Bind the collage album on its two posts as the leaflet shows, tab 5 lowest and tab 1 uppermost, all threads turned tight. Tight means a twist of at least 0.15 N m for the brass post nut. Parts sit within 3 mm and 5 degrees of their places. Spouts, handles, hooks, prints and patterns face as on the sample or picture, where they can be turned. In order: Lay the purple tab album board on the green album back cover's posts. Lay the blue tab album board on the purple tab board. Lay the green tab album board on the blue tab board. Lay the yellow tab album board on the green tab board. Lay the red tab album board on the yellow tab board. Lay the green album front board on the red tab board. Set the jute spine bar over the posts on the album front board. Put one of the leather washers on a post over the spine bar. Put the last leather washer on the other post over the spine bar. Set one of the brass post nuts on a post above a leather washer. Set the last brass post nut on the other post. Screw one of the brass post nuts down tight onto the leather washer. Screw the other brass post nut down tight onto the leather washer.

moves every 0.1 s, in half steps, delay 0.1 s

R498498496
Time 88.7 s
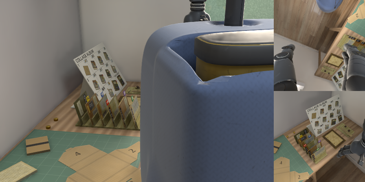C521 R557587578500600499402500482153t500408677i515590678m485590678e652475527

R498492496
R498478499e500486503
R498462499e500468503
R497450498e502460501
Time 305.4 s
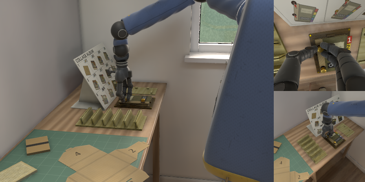C521 R477659632503600506541493591007t500484676i515511677m485515678e572524633

R501496498500538500500t500522489i500485493m500479491
R501496498500538500500t500525488i500484493m500477490
R501496498500534500500t500528486i500482492m500475489
R501496498502522501500t500529484i500482491m500473487
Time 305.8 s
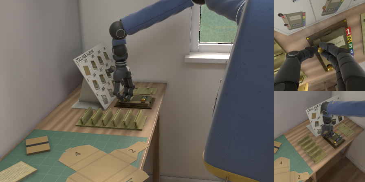C521 R477658632504600505565494575005t500485676i515509676m485516678e572526634

R501496498500500500500
R502496497m500473488
hold
hold
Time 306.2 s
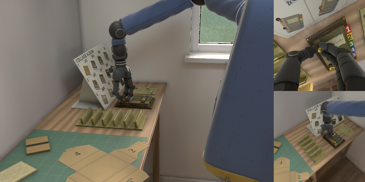C521 R477658632505600503569494572005t500485676i515508676m485516678e572527634

hold
Rt500528485i500484492m500474488
R501496498503504500500t500514494i500492497m500487495
R501496498503506500500t500499500i500501500m500500501
R501496498502506501500t500498500i500502500m500501500
Rt500500499i500501500
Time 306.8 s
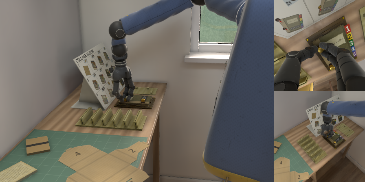C521 R477658632505600504570494571007t500484676i515509677m485516678e571527634

R502492497500498500500t500500499i500501499m500501499
R501484496500490500500t500498500i500503500m500503500
R501476496500484500500t500490500i500515500m500510499
R501470496500478500500t500489500i500518501
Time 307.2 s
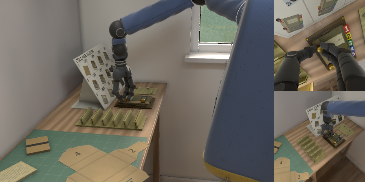C521 R477657632504600504569494572012t500481676i515511677m485519678e572526634

R504472495499476502500t500493500i500513501m500506500
R508476496497474500500t500499500i500505501m500501500
R519482495497474500500
R530490491497476500500
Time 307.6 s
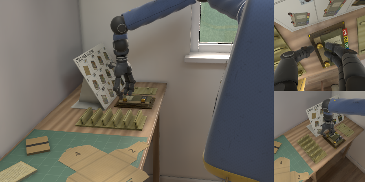C521 R478652632503600503555496584032t500472676i515527678m485527678e575523634

R544496489499476502500i500499500
R551496487499476502500e545494508
R556496488498476499500e549498509
R557500486498474499500e549504509
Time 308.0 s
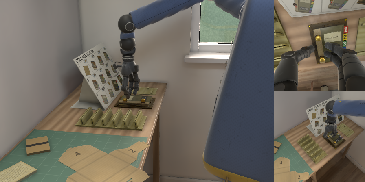C521 R486651630502600502538497592030t500473676i515526678m485526678e585521636

R553502488497474500500e552506508
R547502489499476502500e546506506
R535504492499476502500
R522504495497476500500
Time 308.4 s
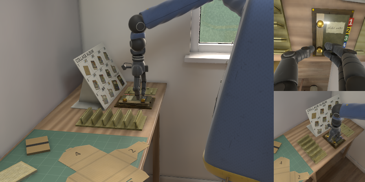C521 R498652628501600502519498598030t500473676i515526678m485526678e596521637

R511500496498480499500
R505500497500486500500
hold
hold
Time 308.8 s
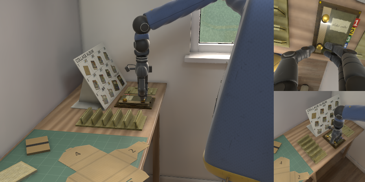C521 R501653628500600501504499600030t500473676i515526678m485526678e599522638

hold
R499506494t500504500i500496500m500495500
R500514490
R501516493t500504500i500496500
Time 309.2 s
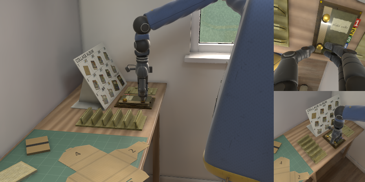C521 R501654627500600501504499600029t500474676i515525678m485525678e599522638

R501514496t500504500i500496500m500495500
R501508498t500504500i500496500m500495500
Rt500504500i500496500
Rt500504500i500496500m500495500
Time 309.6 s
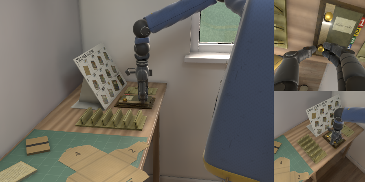C521 R501657627500600501504499600018t500479676i515520678m485519678e598524638

Rt500504500i500496500m500495500
Rt500504500i500496500m500499500
Rt500501499i500499499m500498499
R501496496500508500500t500506497i500495498m500494497
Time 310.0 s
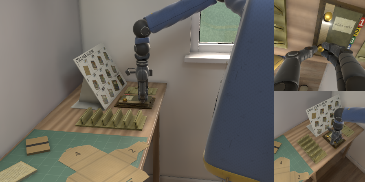C521 R501657627500600501504499600011t500483677i515517678m485517679e599524638

R500498497500526500500t500510496i500493497m500490497
R500498497500550500500i500492497m500491497e499508502
R497498498502576501500
R497498498502592501500t500511496i500491497m500491497
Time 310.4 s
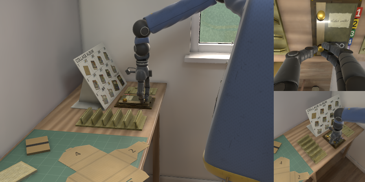C521 R501658627500600501532499595009t500484676i515516677m485515678e598525638

R498498499499596502500t500512495i500490496m500490496e505520504
R500498500499596502500t500513494i500489496m500489496
R500498500502598501500m500489496
R500498500502598501500i500489496e505520504
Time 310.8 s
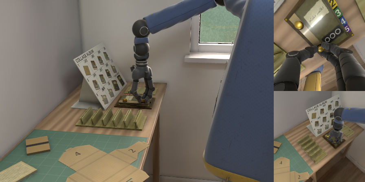C521 R500658627500600500587500549008t500485676i515516677m485514678e599528639

R501496498500596500500
R501498498499596502500e502512501
R501498498500596503500
R503496500502598501500
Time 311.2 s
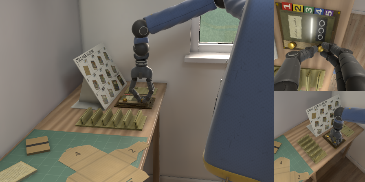C521 R500658628500600500597500477008t500484676i515515677m485513677e600531639

R504496498500598500500
R504498498500596500500e503518502
R504496498502596501500
R504496498500596503500e504514501
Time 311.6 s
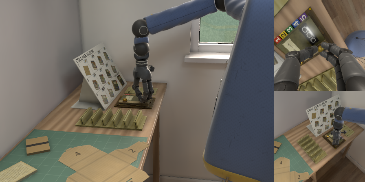C521 R501658629500600501556501417008t500484676i515515677m485513677e601535640

R505498497499596502500
R504496495500594500500
R504496495500592500500e502512501
R504498495502592501500
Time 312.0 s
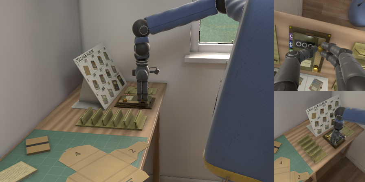C521 R501658629500600501487501401008t500483676i515514677m485513677e603538640

R505496494502592501500
R505496494499592502500e507512501
R503498492499592502500e504512501
R503496492500592500500e502512501
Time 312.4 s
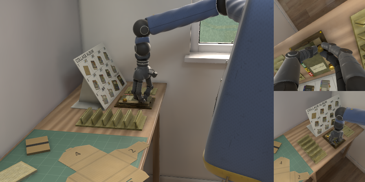C521 R502658629500600501426500433008t500484676i515514677m485513677e604540640

R503496492500592500500e502512501
R502496491499592502500e503512500
R502498491500592503500e503512500
R501496493502592501500e502514501
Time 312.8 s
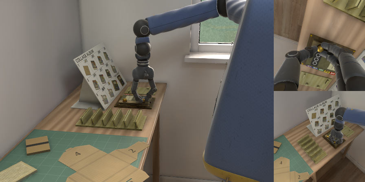C521 R502658628500600501400500498008t500484676i515514677m485513678e605542641

R501496493500592500500i500491497m500491496
R499496492499592502500t500506497i500495498m500495498
R498494493499592502500t500499500i500499500m500499500e500508500
R499494494500566500500t500498500i500501500m500501500e493494499
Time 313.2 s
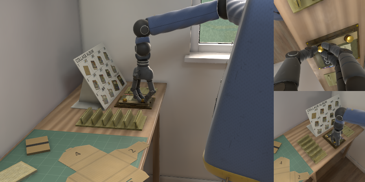C521 R502658627500600501423499563009t500484675i515516678m485514678e605545641

R499494494500514500500t500497500i500502500m500502500
R500494497500464500500t500496500i500503499m500503499e500490500
R501494498500428500500t500494500i500506499m500507499
R501494498500410500500t500494501i500507500m500508500
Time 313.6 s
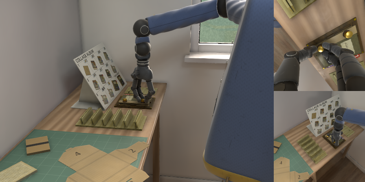C521 R502657627500600501422500563016t500480676i515518677m485518678e605543641

R503496500501404498500i500505501m500508500e500490500
R502496501501404498500m500503500
R499494502501406498500
R500496500500406497500t500499500m500499500e496488499
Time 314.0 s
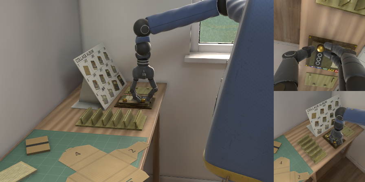C521 R502657628500600501400500496027t500475677i515524678m485525678e605540640

R500496500498406499500
R497496500500406500500
R500496500501406498500e497494500
R500498500501406498500
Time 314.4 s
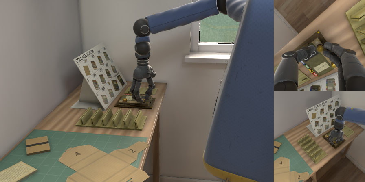C521 R502657628500600500428500431027t500475676i515524678m485525678e604538640

R498498499501408498500e491486498
R497496498501408498500
R497494498500406500500
R497496498500406500500e496492499
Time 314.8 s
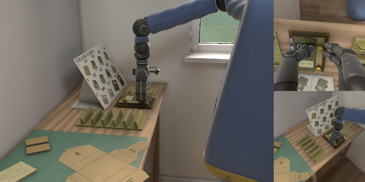C521 R501657629500600501491501400027t500475676i515524678m485525678e603535640

R497498498501406498500
R498496496501406498500
R499498494501406498500e494486498
R498496496500406500500
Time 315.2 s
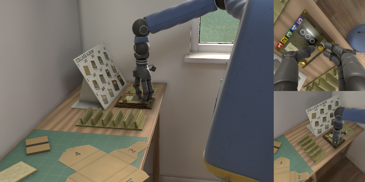C521 R501657628500600501559501420027t500475676i515524678m485525678e601533640

R498494496498406499500
R499496494500406497500e493492499
R499498494501406498500
R499498494500406500500e494486498
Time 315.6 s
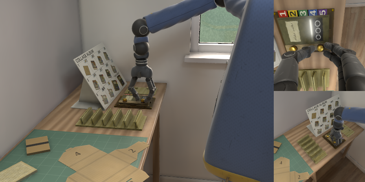C521 R500657628500600501598500479027t500475676i515524678m485525678e600530639

R501496496500406500500
R502494494501406498500
R502498494501406498500e494490498
R501498496500406500500t500504500i500496500m500496500
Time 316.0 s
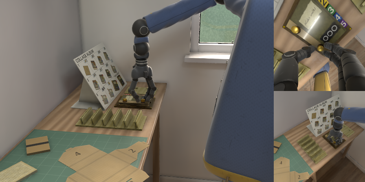C521 R500657627500600501587499549027t500475676i515524678m485525678e599527639

R504498495500406500500t500505500i500495500e495486496
R504498495501406498500i500495500m500496500
R502496497501406498500t500505500i500495500m500496500
R502498497500406497500t500505500i500495500m500496500e494488498
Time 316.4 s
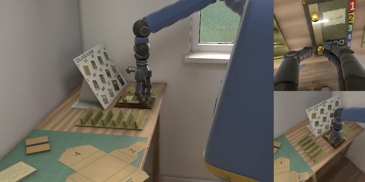C521 R501657627500600501533499595019t500479676i515520678m485521678e598523638

R502498497498432499500t500505500i500495500m500496500
R502496497500470500500t500505500i500495500m500496500
Rt500501500i500499500m500499500
Rt500506497i500495497m500496498
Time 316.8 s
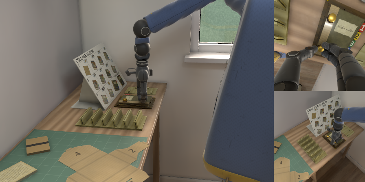C521 R501657627500600501492499600011t500484677i515516679m485517678e597520637

R500498497t500511494i500490495m500492496
R500498497500512500500t500515493i500487495m500489496e502518504
R500498497500530500500e509534507
R498498499500554500500
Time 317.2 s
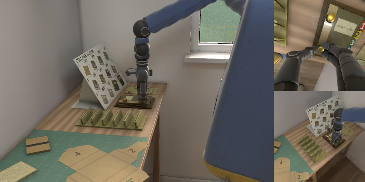C521 R501658627500600501500499600008t500485676i515515677m485516677e597522637

R498498499500578500500
R498498499500592503500
R498498499500594503500
R500498500500594500500e500516503
